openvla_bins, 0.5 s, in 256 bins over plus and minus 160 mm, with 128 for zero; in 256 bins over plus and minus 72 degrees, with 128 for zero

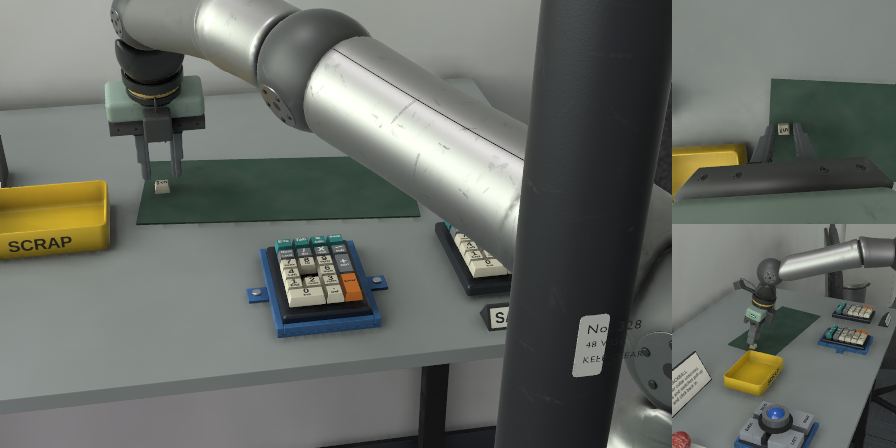R -216 -71 1307, -5 70 71, 98 -10 17, 26. Camera 647, 0 -86 -51

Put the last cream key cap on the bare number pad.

128 140 136 128 128 128 60
